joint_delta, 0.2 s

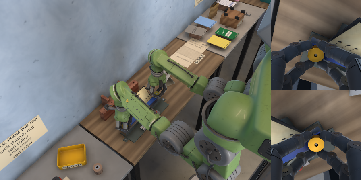R joints -9 0 53 58 58 -145 -174, 532 -127 72, 0 0 -100, -49 -87 0, 12, tips 19 -14 146, 18 15 147, -18 9 147, -18 -8 147. L joints -7 -10 87 21 41 -121 161, 530 141 72, 0 0 -100, 38 -92 0, 8, tips 19 10 147, 18 -14 146, -18 -10 147, -18 10 146. Torso joints 749. Base. Camera 20 602 1078, 46 -50 -74, -77 -64 -5

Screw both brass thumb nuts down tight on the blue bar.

R500501499499499501502501t500499500i500500500m500496500r500504500 L500500499500500500498501t500500499i500500500m500503500r500496500 B500500500
